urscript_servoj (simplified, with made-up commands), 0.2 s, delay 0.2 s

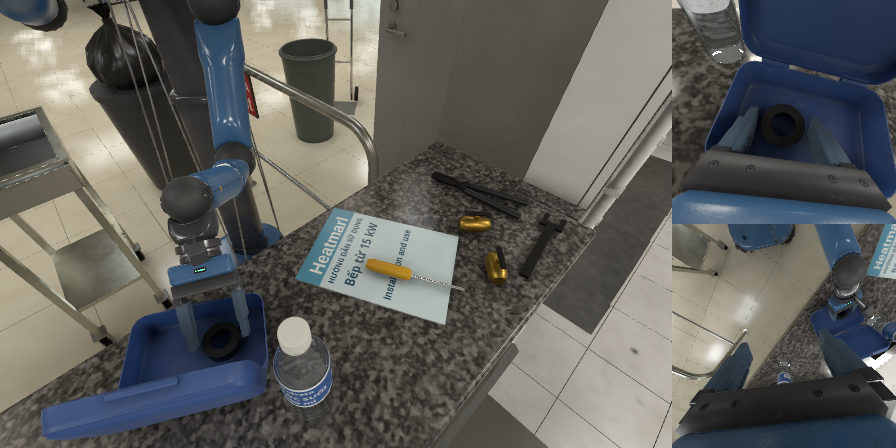R joints -30 109 6 0 -115 30, 631 98 1407, 0 0 -100, 0 100 0, 94. L joints 8 26 94 -10 -74 -168, 718 337 1049, 70 26 -67, 35 -94 0, 71. Torso joints 712. Camera 940 556 1538, -69 -7 -72, -6 100 -3
right: servoj([-0.5182, 1.9020, 0.1098, 0.0000, -2.0123, 0.5182])
right: rq_move(0)
left: servoj([0.1310, 0.4619, 1.6455, -0.1747, -1.2841, -2.9400])
left: rq_move(63)
set_torso([0.712])

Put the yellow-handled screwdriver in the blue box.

right: servoj([-0.5182, 1.9034, 0.1070, 0.0001, -2.0108, 0.5182])
left: servoj([0.1316, 0.4665, 1.6568, -0.1735, -1.2996, -2.9435])
left: rq_move(56)
